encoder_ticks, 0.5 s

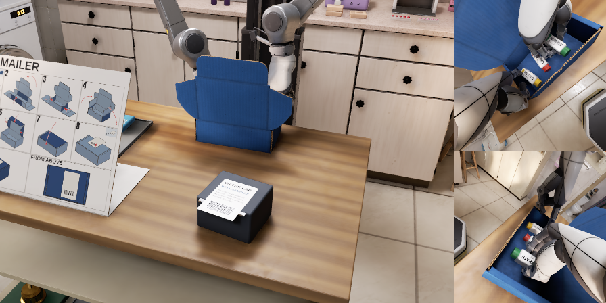R joints 91 23 -137 89 44 8 42, 575 15 835, 1 -9 -100, 0 100 -9, 21, tips 15 30 134, 26 68 135, 7 68 135, -11 47 60. L joints 92 41 -127 119 60 -52 99, 491 161 876, -49 22 -84, -86 2 50, 0, tips 29 -91 94, 29 -155 104, 5 -43 70, -10 -44 72. Torso joints 820. Base. Camera 1654 340 1410, -82 -24 -51, -29 96 1
3083,2306,491,3057,2551,2142,2529,21,15,30,134,26,68,135,7,68,135,-11,47,60,3089,2515,599,3399,2735,1459,3180,0,29,-91,94,29,-155,104,5,-43,70,-10,-44,72,820,0,0,2048

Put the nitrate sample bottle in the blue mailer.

3070,2298,489,3041,2551,2144,2527,6,17,48,129,24,59,133,7,60,132,-11,46,60,3089,2514,599,3398,2736,1460,3179,0,29,-90,95,29,-155,104,6,-43,70,-10,-44,72,820,0,0,2048
